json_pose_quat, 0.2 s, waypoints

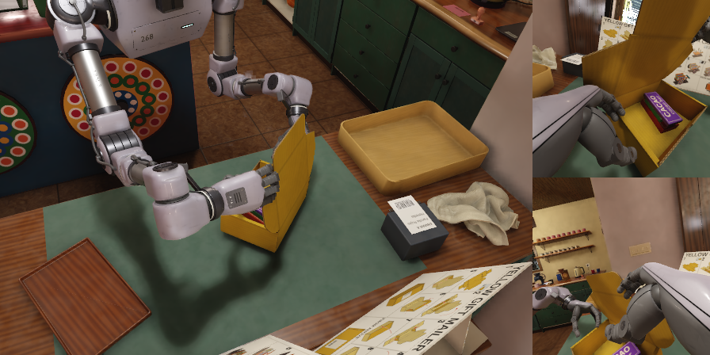R 560 -81 251, -50 68 -53, 60 71 35, 57, tips 15 11 124, 24 83 126, 5 82 126, -14 85 122, -36 83 110. L 447 129 82, 6 -72 -69, -99 -12 5, 56, tips 15 -11 124, 24 -83 125, 5 -81 124, -14 -83 122, -36 -83 109. Base. Camera 1038 -478 888, -51 47 -72, 63 77 5
{"right": {"position": [0.560, -0.081, 0.251], "rotation": [0.373, -0.221, -0.848, -0.306], "gripper": 0.057, "thumb": [0.015, 0.011, 0.124], "index": [0.024, 0.083, 0.126], "middle": [0.005, 0.082, 0.126], "ring": [-0.014, 0.085, 0.122], "little": [-0.036, 0.083, 0.110]}, "left": {"position": [0.447, 0.129, 0.082], "rotation": [0.278, 0.695, -0.600, 0.281], "gripper": 0.056, "thumb": [0.015, -0.011, 0.124], "index": [0.024, -0.083, 0.125], "middle": [0.005, -0.081, 0.124], "ring": [-0.014, -0.083, 0.122], "little": [-0.036, -0.083, 0.109]}, "base": [0.000, 0.000, 0.000]}

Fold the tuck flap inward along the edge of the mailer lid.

{"right": {"position": [0.563, -0.092, 0.235], "rotation": [0.398, -0.208, -0.835, -0.318], "gripper": 0.060, "index": [0.024, 0.084, 0.125], "middle": [0.005, 0.089, 0.126], "ring": [-0.014, 0.080, 0.123], "little": [-0.036, 0.084, 0.110]}, "left": {"position": [0.445, 0.125, 0.077], "rotation": [0.287, 0.693, -0.602, 0.273], "gripper": 0.063, "thumb": [0.014, -0.011, 0.125], "index": [0.024, -0.087, 0.126], "middle": [0.005, -0.091, 0.127], "little": [-0.036, -0.083, 0.108]}}
